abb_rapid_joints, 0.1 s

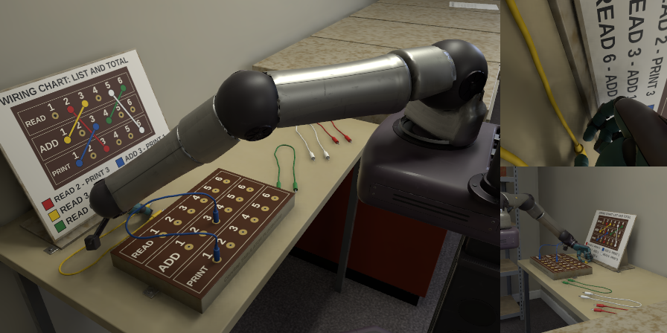R joints -50 91 -36 50 -24 53 57, 641 191 5, -11 -70 -71, 99 -15 0, 8, tips 17 31 106, 18 63 108, 7 43 74, -10 40 66, -21 39 59. Torso joints 794. Base. Camera 4 734 612, 44 -73 -52, -85 -52 0
MoveAbsJ [-50.1,90.9,-36.0,49.6,-23.5,52.6,56.9], vmax, fine, tool0;
g_MoveTo 7.6;
Set_thumb [17.3,30.6,106.1];
Set_index [17.8,63.3,107.5];
Set_middle [6.6,43.0,74.0];
Set_ring [-9.7,40.3,65.8];
Set_little [-21.1,39.4,59.2];
Set_torso [793.9];
Set_base [0.0,0.0,0.0];

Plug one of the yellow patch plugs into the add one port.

MoveAbsJ [-49.6,91.6,-35.9,48.2,-23.5,53.0,56.7], vmax, fine, tool0;
g_MoveTo 7.9;
Set_thumb [17.4,30.4,106.5];
Set_middle [6.6,43.0,74.1];
Set_ring [-9.7,40.2,65.8];
Set_little [-20.8,39.5,59.2];
Set_base [0.0,-0.1,0.0];
